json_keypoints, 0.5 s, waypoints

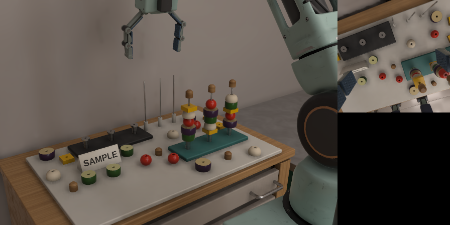R 634 -33 281, 15 -1 -99, -1 -100 1, 138. Base. Camera -242 476 517, 78 -50 -37, -54 -84 0
{"arm": {"points": [615.7, -31.0, 399.4, 634.9, 46.3, 279.8, 633.2, -111.7, 281.8]}, "base": [0.0, 0.0, 0.000]}

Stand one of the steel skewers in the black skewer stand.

{"arm": {"points": [658.5, -162.2, 376.4, 691.3, -84.8, 259.9, 684.6, -242.6, 260.2]}, "base": [-0.2, -0.2, 0.000]}
